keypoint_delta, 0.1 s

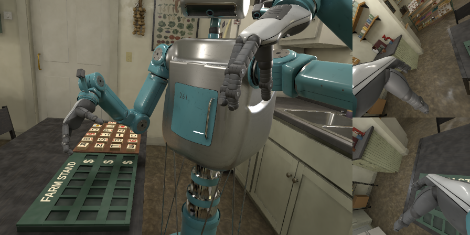R -240 240 596, 61 31 -73, -68 67 -29, 96, tips 15 -12 123, 21 106 124, 4 106 125. L 118 51 344, 0 100 0, 73 0 68, 96, tips 15 12 123, 21 -106 124, 4 -106 125. Base. Camera 1234, 2 27 96, 100 -9 0

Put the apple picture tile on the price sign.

R491544566465490456470505496 L500500500 B500500500
